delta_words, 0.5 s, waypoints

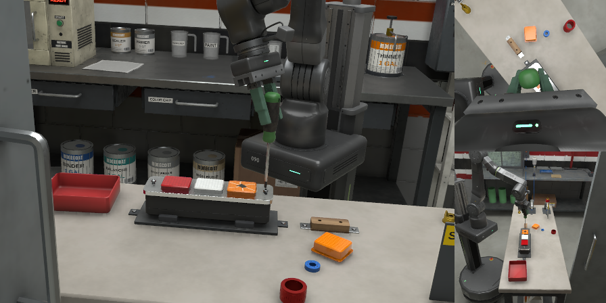R 101 306 1007, 31 92 -24, -61 0 -80, 32. Base. Camera 546, 2 36 93, 100 -5 0

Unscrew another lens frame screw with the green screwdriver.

R right 1 up 1 away 1 cw 53 close 32 B500500500
